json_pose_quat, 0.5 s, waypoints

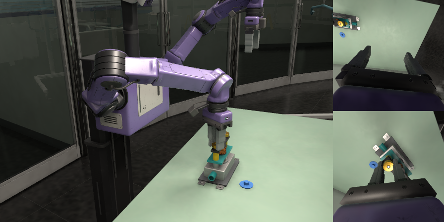R 475 -159 132, 0 0 -100, -87 48 -1, 27. L 476 241 393, 0 0 -100, 0 100 0, 94. Base. Camera 793 -1079 609, -45 82 -35, 88 47 -3
{"right": {"position": [0.475, -0.159, 0.132], "rotation": [0.001, -0.508, 0.861, -0.002], "gripper": 0.027}, "left": {"position": [0.476, 0.241, 0.393], "rotation": [0.000, 0.000, -1.000, 0.000], "gripper": 0.094}, "base": [0.000, 0.000, 0.000]}

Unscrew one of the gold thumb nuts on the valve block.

{"right": {"position": [0.474, -0.159, 0.133], "rotation": [0.001, -0.933, 0.359, -0.002], "gripper": 0.023}, "left": {"position": [0.475, 0.242, 0.393]}}
